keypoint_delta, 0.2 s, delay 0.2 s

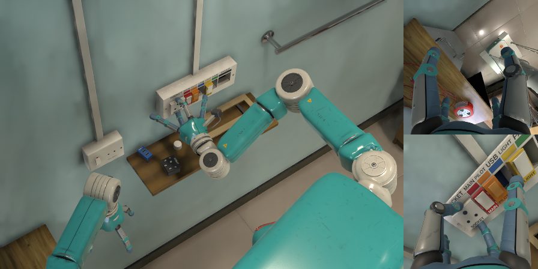R -5 1230 972, -47 -1 88, -1 100 0, 38, tips 0 -26 122, 85 0 118, 0 26 122, -81 0 120. L -172 1321 627, 0 100 0, 68 0 73, 126, tips 0 73 123, 73 0 123, 0 -73 123, -73 0 123. Base. Camera 1431, 4 81 58, 100 -5 0

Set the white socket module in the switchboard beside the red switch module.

R500501500501494500501503500t500498500i500500500m500501500r499500500 L500500500500500500500500500 B500500500
